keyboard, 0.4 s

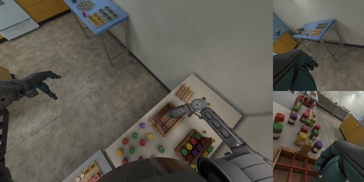R 286 750 63, -4 100 -2, -95 -5 -32, 12, tips 15 34 124, 24 60 125, 7 61 125, -10 40 65. L -410 431 178, 0 100 0, 18 0 -98, 96, tips 15 12 123, 21 -106 124, 4 -106 125, -13 -107 122. Base. Camera 1722, 0 94 34, 100 0 0

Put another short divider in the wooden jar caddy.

R> d60 r16 w63 e15 l1
